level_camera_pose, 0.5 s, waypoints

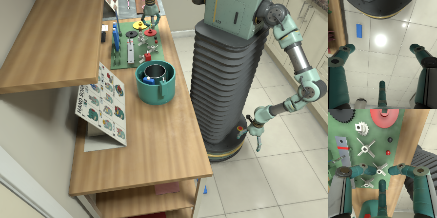R -96 772 1383, 0 100 0, 95 0 -30, 30, tips 0 -23 133, 20 11 132, -20 11 133. L 502 1212 808, 0 100 0, 69 0 73, 135, tips 0 76 147, 65 -38 147, -66 -38 147. Base. Camera 1780, -2 75 66, 100 3 0
R476693596500600500595500470030t500500500i500500500m500500500 L625803452500600500569500573135t500500500i500500500m500500500 B500500500

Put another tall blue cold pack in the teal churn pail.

Lm501501500 B503506433
